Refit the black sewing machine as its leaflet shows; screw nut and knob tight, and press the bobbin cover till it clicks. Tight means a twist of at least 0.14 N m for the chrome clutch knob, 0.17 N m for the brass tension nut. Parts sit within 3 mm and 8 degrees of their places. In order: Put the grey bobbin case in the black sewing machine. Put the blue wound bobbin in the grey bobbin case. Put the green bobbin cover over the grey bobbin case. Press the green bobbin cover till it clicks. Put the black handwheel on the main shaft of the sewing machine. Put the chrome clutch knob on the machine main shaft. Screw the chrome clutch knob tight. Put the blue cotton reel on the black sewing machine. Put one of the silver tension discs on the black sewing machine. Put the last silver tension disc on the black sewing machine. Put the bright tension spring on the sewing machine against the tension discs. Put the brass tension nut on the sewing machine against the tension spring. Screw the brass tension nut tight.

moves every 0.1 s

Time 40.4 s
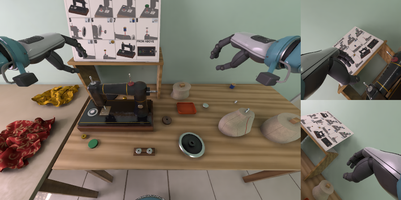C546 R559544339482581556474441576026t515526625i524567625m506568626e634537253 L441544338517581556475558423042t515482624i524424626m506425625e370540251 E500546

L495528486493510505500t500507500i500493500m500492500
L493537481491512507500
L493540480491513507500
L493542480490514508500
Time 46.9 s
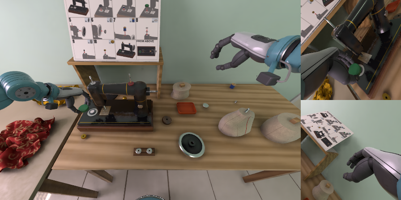C546 R559543339482581556474441576026t515526625i524567625m506568626e634536253 L421599337500600499466499406038t515481624i524427626m506428625e371548253 E500546

L501511527500488501500
L500518516501494501500
L499522507501498500500
L499516501
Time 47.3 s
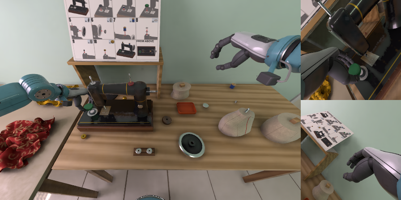C546 R559543339482581556474441576026t515526625i524567625m506568626e634536253 L421606343500600499474499403038t515481624i524427626m506428625e374551260 E500546

hold
hold
hold
hold
L501508501
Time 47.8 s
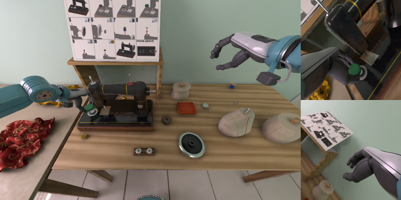C546 R559543339482581556474441576026t515526625i524567625m506568626e634536253 L421607343500600500474500404038t515481624i524427626m506428625e374552260 E500546

L502516502
L502518502
L502515501
L501511500
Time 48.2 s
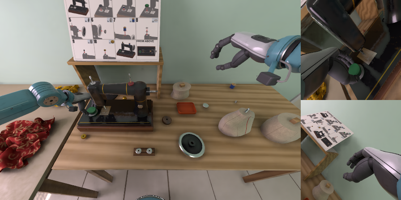C546 R559543339482581556474441576026t515526625i524567625m506568626e633536253 L422614344500600499474499404038t515481624i524427626m506428625e375554261 E500546

L500507500
L500505500
L500504499
hold
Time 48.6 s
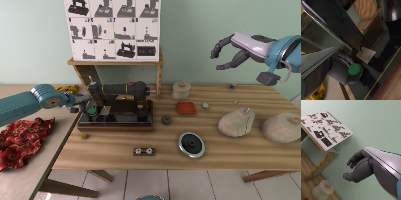C546 R559543339482581556474441576026t515526625i524567625m506568626e633536253 L422615344500600500474499404038t515481624i524427626m506428625e375555261 E500546

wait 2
Lt501494499i500504499m500502500
Lt500498500i500501500m500501500
Lt500501500i500499500m500499500
Lt500501500i500499500
Lt500502500i500498500m500498500
Lt500502500i500497500m500497500
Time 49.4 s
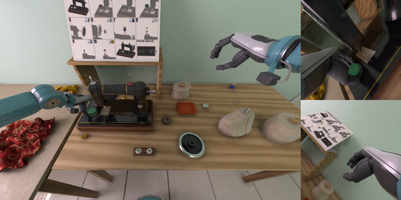C546 R559543339482581556474441576026t515526625i524567625m506568626e633536253 L422616343500600499474499404042t515483624i524425625m507426625e375555261 E500546

Lt500505500i500494500m500494500
Lt500504500
Lm500496500
hold
hold
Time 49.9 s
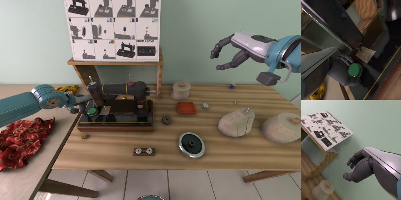C546 R559543339482581556474441576026t515526625i524567625m506568626e633536253 L422616343500600499474499404052t515487624i524420625m507420625e375555261 E500546

hold
L500498500
L499491499
L498484498
L498487498
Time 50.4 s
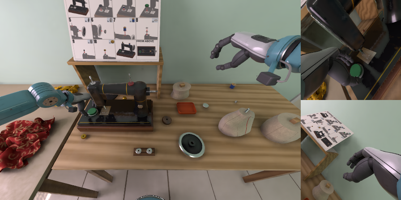C546 R559543339482581556474441576026t515526625i524567625m506568626e633536253 L422612343500600500474500404052t515487624i524420625m507420625e375554260 E500546

hold
hold
hold
Lt500493500i500506500m500505500
Lt500488500i500511500m500511500
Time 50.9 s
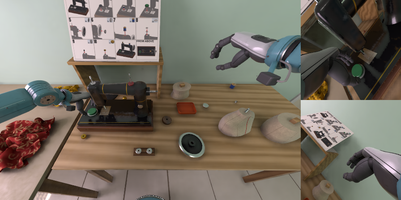C546 R559543339482581556474441576026t515526625i524567625m506568626e633536253 L421611343500600500474499404052t515487624i524420625m507420625e374553260 E500546

Lt500487500i500512500m500512500
Lt500489500i500511500m500512500
Lt501498500i499502500m500501500
Lt501494498i499504499m500503499
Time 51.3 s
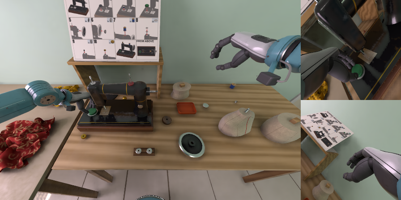C546 R559543339482581556474441576026t515526625i524567625m506568626e633536253 L421611343500600500474499404024t515473625i524434626m507434625e374553260 E500546

Lt500497500i500503500m500503500
Lt500498500i500503500m500502500
Lt500496499i500503499m500502499
Lt500501500i500501500m500500501
Lt500497500i500502500m500502500
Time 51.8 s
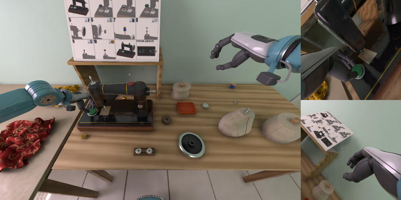C546 R559543339482581556474441576026t515526625i524567625m506568626e633536253 L421611343500600500474499404017t515469624i524438625m507436625e374553260 E500546

Lt500501501i500499501m500500501
Lt500499500i500501500m500501500
Lt500501500i500499500
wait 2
L500502500
L500504500
L500507500
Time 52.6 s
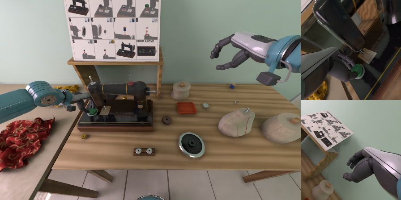C546 R559543339482581556474441576026t515526625i524567625m506568626e633536253 L421612343500600500474499404017t515469624i524437625m507437625e374553260 E500546

L500508500
L500507500
L500508500
L500509500m500499500
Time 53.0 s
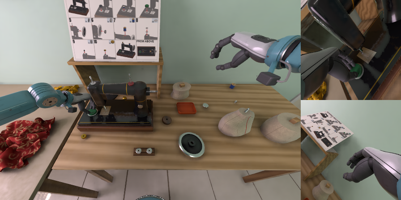C546 R559543339482581556474441576026t515526625i524567625m506568626e633537253 L421614343500600500474500404017t515470624i523438625m507437625e375554260 E500546

Li501498500
hold
Lt500500501i501498501
hold
L499507499t501495499i499501500m500502499
L499498499t501493498i499502499m500503499
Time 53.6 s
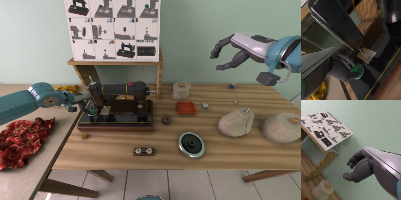C546 R559543339482581556474441576026t515526625i524567625m506568626e633537253 L421613343500600500474500404018t515470624i524437625m507437625e375554261 E500546

L499486500t501495499
L499474501t500503501i500499500m500498501
L500472499
L501482500m500498501
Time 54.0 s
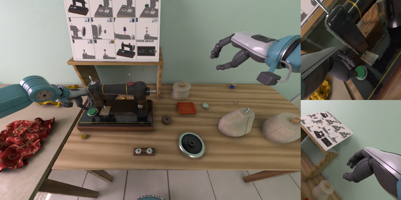C546 R559543339482581556474441576026t515526625i524567625m506568626e633536253 L421605343500600500474500404016t515468624i523437625m507437625e374552260 E500546

hold
hold
hold
hold
Lt500508501i501489501m500496500
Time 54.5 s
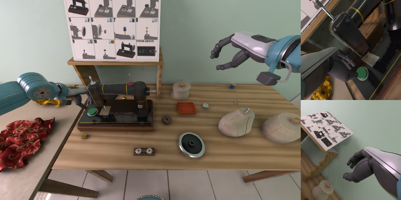C546 R559543339482581556474441576026t515526625i524567625m506568626e633536253 L422604343500600500474499404018t515470625i524436625m507437625e374551260 E500546

Lt500527502i501466499m500479501
Lt499547495i500452492m499454495
Lt499552485i497451484m498443485
Lt501538483m498460485
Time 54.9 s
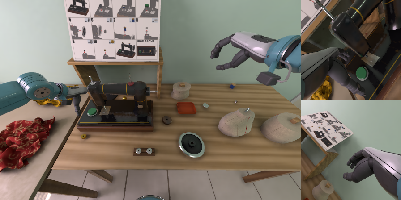C546 R559543339482581556474441576026t515526625i524567625m506568626e633536253 L422604343500600500474499404096t514521618i523383616m505385618e374551260 E500546

Lt498522486
Lt501509493i499491494m499492495
Lt501504496m499494496
Lt501502497
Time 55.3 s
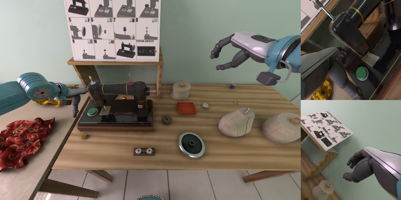C546 R559543339482581556474441576026t515526625i524567625m506568626e633536253 L422604343500600500474499404096t515535608i521371608m504371609e374551260 E500546

R503500500500501500500 L500497500t500497502i500504503m500503503
R516500501500506500500 L500483500t500495505i500506505e499491500
R531500501500512500500 L500466500500501500500m500505504
R538500501500515500500 L500454500t500499501i500501500m500501500
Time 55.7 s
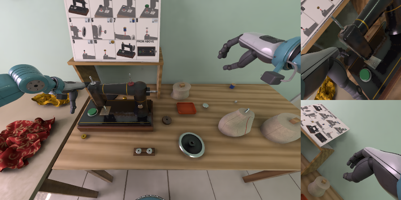C546 R568544339488581558483441579026t515526625i524567625m506568626e635537250 L422595343500600500473500404096t515531612i521376612m504375613e374549260 E500546

R535500501500514500500 L500448500500502500500t500498501i500503501m500502501
R521500502500509500500 L500446501t500499500i500501500m500499500
R508500501 L501445500500502500500i500502502m500501501
L504446499500502500500t500497502i500503503m500502501
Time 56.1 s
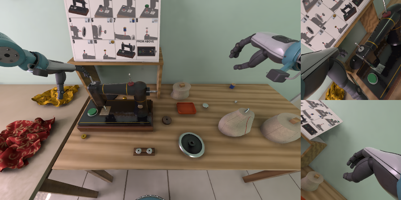C546 R576543340494581559491441580026t515526625i524567625m506568626e636537246 L422572343500600500470500404096t515530612i521378613m504375613e374543262 E500546

L509447498501502500500
L519452495501502500500t500501500i500499500m500500501e508481514
L530459492500502500500t500502499i500497498m500499500e512482519
L541471488500502500500e514488521
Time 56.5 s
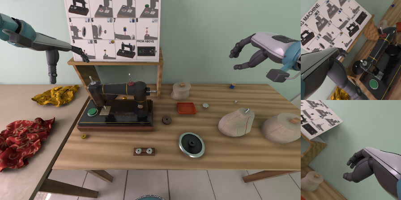C546 R576543340494581559491441580026t515526625i524567625m506568626e636537246 L429554341500600501468501405096t515529613i521378614m504376614e378536268 E500546

L548482486500502500500e515490521
L551492485500502500500
L552498485500502499500
L552501485500502499500
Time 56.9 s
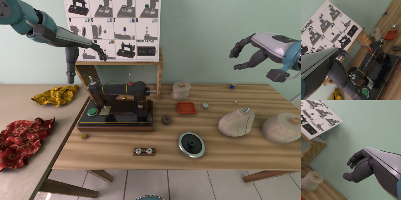C546 R576543340494581559491441580026t515526625i524567625m506568626e636537246 L453550334500600501465501406096t515530612i521377613m504376614e385533277 E500546

L552500485
L553500484500502500500
L553500484e531489524
L552500484501502499500e535489523
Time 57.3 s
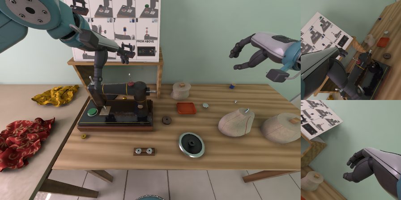C546 R576543340494581559491441580026t515526625i524567625m506568626e636537246 L475550328500600502463502407096t515530612i521376613m504376614e397529288 E500546

L553500484501502499500e537490522
L553501485e542489521
L552500485500502500500e544488518
L552500484e544489515
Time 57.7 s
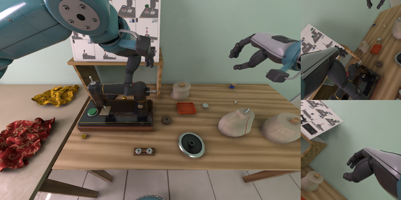C546 R576544340494581559491441580026t515526625i524567625m506568626e636537246 L494550322500600502461502408096t515530612i521376613m504376614e414524297 E500546

L552500484500502499500
L553500484501502499500
L553500485501502499500
L552500484
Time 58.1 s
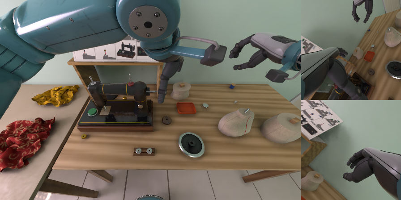C546 R576544340494581559491441580026t515526625i524567625m506568626e636537246 L519550315501600503459503409096t515530612i521376613m504376614e435521301 E500546

L552501484500502499500
L552504484501502500500e548486493
L551509485501502500500e542478487
L546518486501503499500e537476484
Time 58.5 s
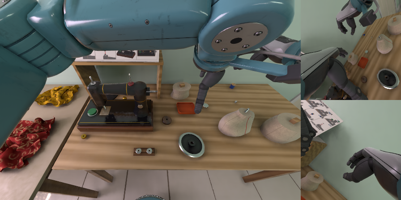C546 R576544340494581559491441580026t515526625i524567625m506568626e635537246 L541553308501600503456503410096t515530612i521376613m504376614e455515298 E500546

L540529488e532488487
L528541492500502499500e525506495
L518549495500502499500e517525503
L508554497501502499500e508535509
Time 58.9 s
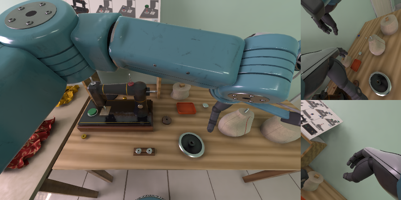C546 R576544340494581559491441580026t515526625i524567625m506568626e635537246 L551568305501600504454504411096t515530612i521376613m504376614e467516295 E500546

L502555499501502499500e503545511
L500555500500502499500e499556511
L499555499500502499500e496563508
L499555499501502500500e497565502
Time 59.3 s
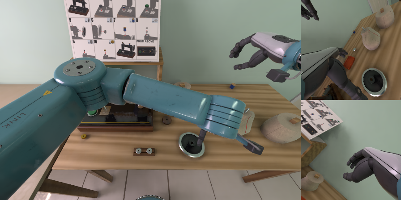C546 R576543340494581559491441580026t515526625i524567625m506568626e636537246 L552593304502600504451505413096t515530612i521376613m504376614e467538299 E500546

L499554500501502500500e496563496
L499551500e495561491
L500548499e495557486
L500543500e496551484
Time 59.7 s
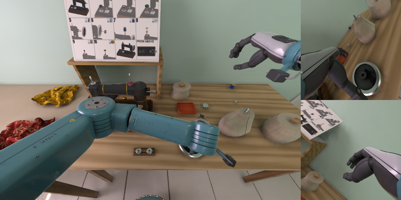C546 R576543340494581559491441580026t515526625i524567625m506568626e636537246 L552612304502600505450505414096t515530612i521376613m504376614e466564296 E500546

L500537500e496541484
L499522500e497524490
L500508500
hold
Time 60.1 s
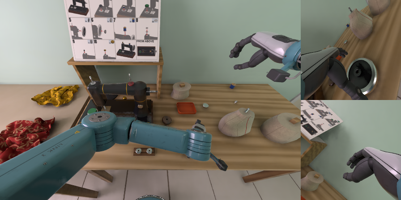C546 R576543340494581559491441580026t515526625i524567625m506568626e636537246 L552622304502600505450505414096t515530612i521376613m504376614e465575291 E500546

hold
hold
L501508501e499509495
L501517502e499518489
L501519501e499522486
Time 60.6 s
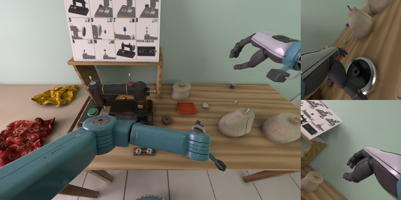C546 R576543340494581559491441580026t515526625i524567625m506568626e636537246 L552626305502600505450505414096t515530612i521376613m504376614e465578289 E500546

L501517500e499519487
L500516500e499514491
L500514500
L500509500
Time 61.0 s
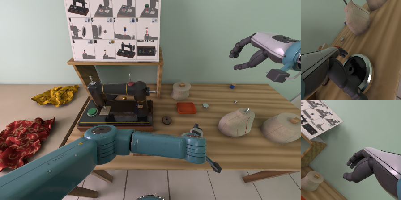C546 R576543340494581559491441580026t515526625i524567625m506568626e636537246 L552631305502600505450505414096t515530612i521376613m504376614e465584285 E500546

hold
L500500500
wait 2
Li500505504m500505504
hold
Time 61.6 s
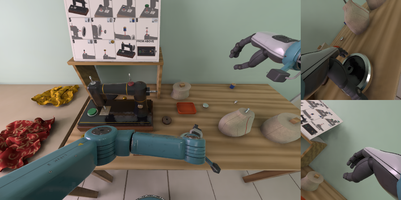C546 R576543340494581559491441580026t515526625i524567625m506568626e636537246 L552633305502600505450505414096t515530612i521377613m504377615e465585285 E500546

Li500506504m500505504
Li500506504m500506504
Li500506504m500506504
Li500505503m500506503
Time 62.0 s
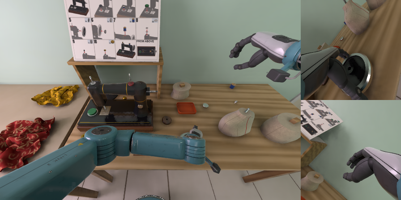C546 R576543340494581559491441580026t515526625i524567625m506568626e636537246 L552633305502600505450505414096t515530612i521384618m504383620e465584285 E500546

Li500506503m500506503
Li500501500m500505503
Li500501500m500499500
Lt500492505i500506503m500502500
Lt500483509i500513505m500506500
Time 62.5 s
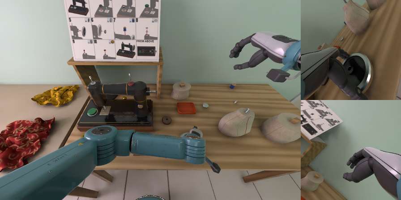C546 R576543340494581559491441580026t515526625i524567625m506568626e636537246 L552633305502600505450505414096t515529613i521387620m504388622e465584285 E500546

Lt501477510i499519505m500510501
hold
Lt501477507i499522506m500513503
Lt501479506
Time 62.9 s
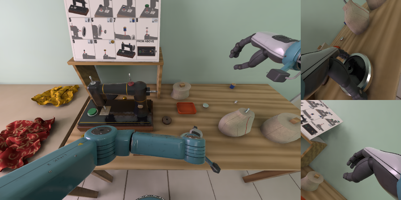C546 R576543340494581559491441580026t515526625i524567625m506568626e636537246 L552633305502600505450505414096t515523617i521388620m504389622e465584285 E500546

Lt500480506i499523507m501514503
hold
hold
Lt498482505i499525506
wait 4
Lt498483505i499524506
hold
hold
Lt497484505i499525506
hold
hold
hold
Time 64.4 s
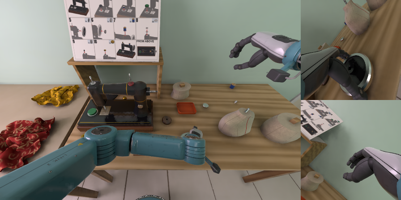C546 R576543340494581559491441580026t515526625i524567625m506568626e636537246 L552633305503600505450506414096t516523617i521388621m504390623e465585285 E500546

R496501498495502506500t500495500i500505501m500505500 L500493500
R492503497490504511500t500490500i500511501m500510500 L500484500t497485505i499526506m502514502
R489502496488504514500t500485500i500515500m500515500 L500477501
R489502495488504514500t500483500i500517500m500517500 L500474500
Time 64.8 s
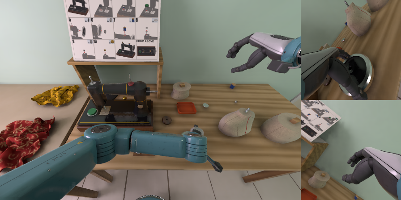C546 R573544338486586550502450587045t515517625i524577626m506577626e635536249 L552628305502600505450506414096t515524617i522389621m504390624e465583286 E500546

R490503495487504514500t500482499i500517499m500518499 L498473500
R491504496487504514500t500482500i500517500m500518500 L496471501500499500500
R490504496488504514500t500482498i500513500m500517500 L490465504500496500500e496480514
R490504496488505514500t500488498i500508500m500512500 L485456505500494500500e493464522
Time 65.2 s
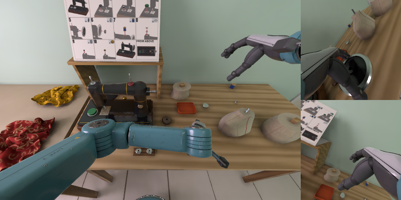C546 R568546336470589535516468594090t515494625i524600626m506600626e633536253 L550616305503600505452506412096t515524617i522389621m504390624e464578290 E500546

R489503496488504514500i500506498 L482449506500493500500t498485505e491451526
R490504495487504514500 L480447506500493500500e491445525
R490505495487504514500 L480447507500492501500e490441521
R490504496488504514500 L480446508500492501500e489438516
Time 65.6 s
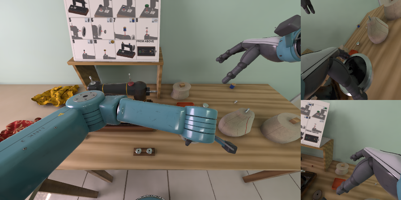C546 R563548334454586521526490596096t515488623i524602626m506606625e632535256 L542595308502600506461506408096t515524617i522389621m504390624e460557299 E500546

R490504496488505514500 L480445507500492500500t498486504e486436511
R491505495488505514500 L479446507499492500500e485435505
R491505495488504514500 L479446507499493500500e484434499
R490505495488504514500 L480445507500493500500e483434493
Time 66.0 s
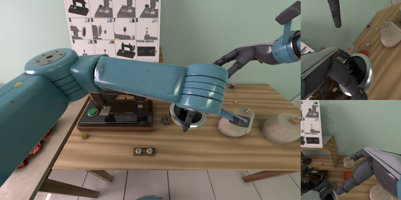C546 R558550331438578510532513594096t515488623i523601626m506606625e632536257 L533574311502600505471505405096t515523617i522389621m504390624e454531302 E500546

R490505495487504514500 L480445507500492501500i497526506m501514502e484444490
R490505495487504514500e499499501 L480445507500492501500e486458488
R490505495488504514500 L479445507500492500500e487469490
R490504495488504514500 L479445507500492500500e484466487
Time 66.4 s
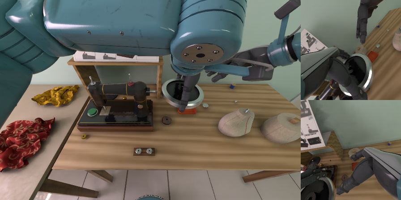C546 R553551329423564502532537587096t515488623i523601626m506606625e632536258 L525552314501600506482506402096t515523617i521389621m504390624e447512298 E500546

R490506495487504514500 L479447506500492500500e486465484
R490505495488504514500 L481447506500493500500e488461479
R490506494488504514500 L483453505500494500500e490466479
R490505494488504514500 L486461505500495500500t498487504i498528506e493476484
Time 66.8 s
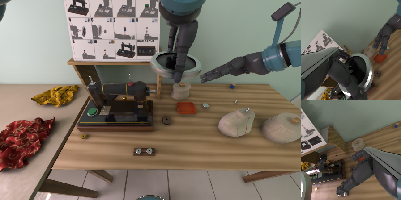C546 R549553327412547496527558577096t515488623i523601626m506606625e632538257 L517531316500600505492505400096t516523617i521389621m504390624e442497290 E500546

R490504495488505514500 L492477503e497489492
R491504495487505514500 L497491501e500496497
R492504495487504514500
R492503495488504514500
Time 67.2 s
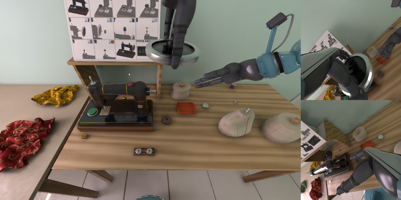C546 R544554324404527495518576563096t515488623i523601626m506606625e632540256 L515525317500600505494505400096t516523617i521389621m504390624e441495288 E500546

R492502495488504514500
R492502494488504514500
R492501495488504514500
R492501495489503514500
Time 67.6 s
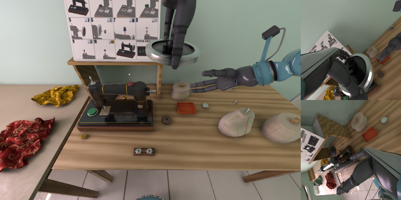C546 R541554322400506498505588547096t515488623i523601626m506606625e633542255 L515525317500600505494505400096t516523617i521389621m504390624e441495288 E500546

R492501495492500516500
R493500496494497517500
R494500497496496518500 Lm502515502
R494499497496496519500
